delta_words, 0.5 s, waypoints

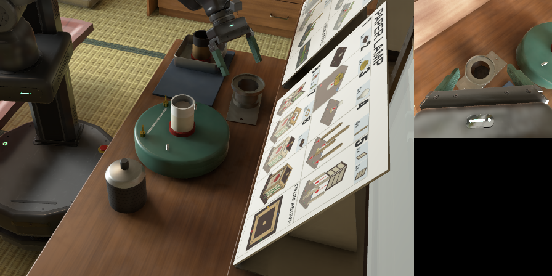R 133 730 1095, 43 72 -55, -79 0 -62, 110. Camera 849, 3 68 74, 100 -5 0

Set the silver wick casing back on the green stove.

R right 8 down 14 away 6 tipaway 0
